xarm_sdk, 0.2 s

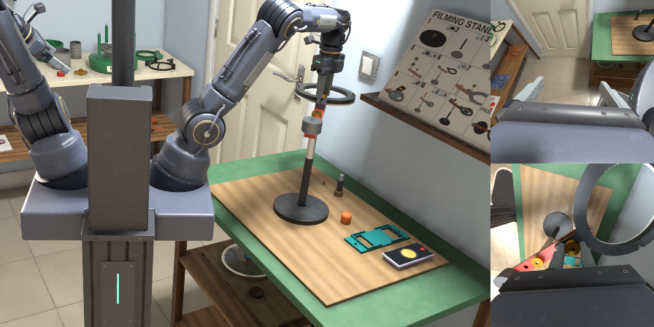R 289 -594 1159, 0 1 -100, 65 -76 -1, 28. L 371 204 1193, 46 -61 -64, -87 -45 -20, 110. Base. Camera -1337 -54 1717, 88 -17 -44, -14 -98 10
right.set_servo_cartesian([288.5, -593.6, 1158.7, -179.6, 0.0, 40.2])
right.set_gripper_position(218)
left.set_servo_cartesian([370.8, 204.1, 1193.4, -162.4, -47.5, -76.1])
left.set_gripper_position(850)
base.move(0.0, 0.0, 0.0)

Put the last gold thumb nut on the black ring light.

right.set_servo_cartesian([288.4, -593.8, 1155.0, -179.6, -0.1, 40.2])
right.set_gripper_position(0)
left.set_servo_cartesian([370.6, 204.2, 1193.4, -162.4, -47.6, -76.1])
base.move(0.1, -0.1, 0.0)
